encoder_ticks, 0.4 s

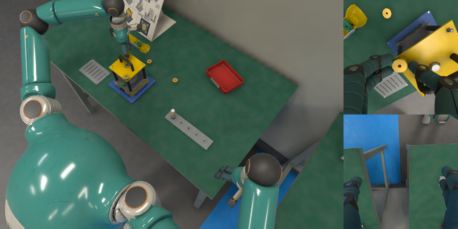R joints 115 127 -55 119 122 -108 -62, 322 -427 203, 1 1 -100, 0 100 1, 126, tips 0 -75 146, 12 74 147, -12 74 147. L joints 138 81 -87 101 -69 96 -81, 511 255 153, 0 0 -100, -64 -76 0, 24, tips 0 21 145, 12 -20 147, -12 -20 146. Torso joints 322. Base. Camera 97 -376 968, 33 31 -89, 65 -76 -2
3356,3493,1425,3406,3438,819,1348,126,0,-75,146,12,74,147,-12,74,147,3617,2973,1063,3194,1266,3144,1130,24,0,21,145,12,-20,147,-12,-20,146,322,0,0,2048

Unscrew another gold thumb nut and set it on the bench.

3356,3492,1425,3406,3438,819,1348,126,0,-75,146,12,74,147,-12,74,147,3610,2974,1072,3196,1264,3146,1070,20,0,17,145,12,-16,147,-12,-16,146,322,0,0,2048
